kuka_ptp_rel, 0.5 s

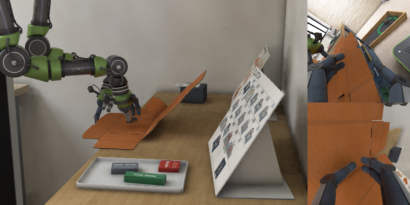R joints -29 3 88 -1 -81 -57, 468 76 923, 16 69 -71, -5 72 69, 11, tips 0 -14 145, 12 13 147, -12 13 147. L joints 25 -16 92 22 -104 -84, 308 147 901, 16 -89 -42, -59 26 -76, 66, tips 0 42 145, 12 -41 147, -12 -41 147. Torso joints 795. Base. Camera 904 -1536 1367, -21 95 -23, 98 22 -1

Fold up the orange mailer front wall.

R: PTP_REL {A1 3.03, A2 5.26, A3 -6.23, A4 4.74, A5 -7.33, A6 -5.78}
L: PTP_REL {A1 -1.40, A2 -1.62, A3 -2.38, A4 10.09, A5 8.37, A6 10.17}
L: GRIP(66.2)
